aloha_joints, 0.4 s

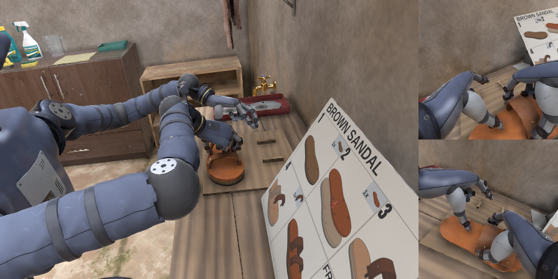R joints 93 -8 -91 83 -128 78 -70, 520 222 53, 5 35 -94, 99 -11 1, 61, tips 16 9 124, 24 85 125, 6 85 125, -10 43 55, -22 42 50. L joints 37 60 -22 104 85 -52 13, 580 264 80, 18 -52 -84, -91 24 -34, 96, tips 15 11 123, 23 -100 126, 6 -105 125, -10 -40 66, -21 -39 60. Torso joints 446. Camera 441 -524 518, 5 87 -50, 98 -13 -12
[0.638, 1.051, -0.383, 1.820, 1.489, -0.906, 0.229, 1.00, 0.015, 0.011, 0.123, 0.023, -0.100, 0.126, 0.006, -0.105, 0.125, -0.010, -0.040, 0.066, -0.021, -0.039, 0.060, 1.623, -0.141, -1.584, 1.455, -2.231, 1.363, -1.229, 0.64, 0.016, 0.009, 0.124, 0.024, 0.085, 0.125, 0.006, 0.085, 0.125, -0.010, 0.043, 0.055, -0.022, 0.042, 0.050, 0.446]

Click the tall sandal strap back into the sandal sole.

[0.587, 1.040, -0.386, 1.822, 1.473, -0.855, 0.206, 1.00, 0.015, 0.011, 0.123, 0.024, -0.104, 0.125, 0.006, -0.105, 0.125, -0.010, -0.040, 0.066, -0.021, -0.039, 0.060, 1.599, -0.147, -1.609, 1.439, -2.248, 1.341, -1.223, 0.48, 0.019, 0.047, 0.116, 0.023, 0.065, 0.123, 0.006, 0.067, 0.121, -0.010, 0.044, 0.055, -0.022, 0.042, 0.050, 0.445]
